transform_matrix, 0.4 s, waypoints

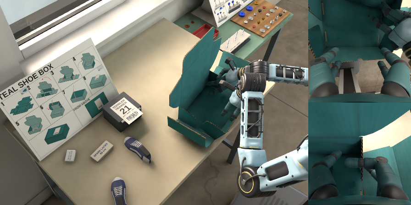R 522 -120 839, 72 1 -69, 2 -100 0, 16, tips 18 -49 131, 19 -16 95, -19 18 131, -19 -75 127. L 383 13 910, 21 -26 -94, 6 -96 28, 93, tips 19 55 131, 19 -54 131, -19 -55 131, -19 55 131. Base. Camera 197 792 1866, 36 -50 -79, -80 -60 1
right matrix: 0.695 0.017 0.719 0.522 0.010 -1.000 0.015 -0.120 0.719 -0.003 -0.695 0.839; gripper: 0.016; thumb: 0.018 -0.049 0.131; index: 0.019 -0.016 0.095; middle: -0.019 0.018 0.131; ring: -0.019 -0.075 0.127
left matrix: 0.976 0.058 0.210 0.383 0.114 -0.958 -0.262 0.013 0.186 0.280 -0.942 0.910; gripper: 0.093; thumb: 0.019 0.055 0.131; index: 0.019 -0.054 0.131; middle: -0.019 -0.055 0.131; ring: -0.019 0.055 0.131
base: 0.000 0.000 0.000

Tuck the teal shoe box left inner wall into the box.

right matrix: 0.695 0.016 0.719 0.523 0.010 -1.000 0.012 -0.121 0.719 -0.001 -0.695 0.837; gripper: 0.011; index: 0.019 -0.022 0.094; ring: -0.019 -0.076 0.127
left matrix: 0.962 0.209 0.176 0.305 0.266 -0.864 -0.427 -0.012 0.063 0.457 -0.887 0.876; thumb: 0.019 0.055 0.130; ring: -0.019 0.054 0.131
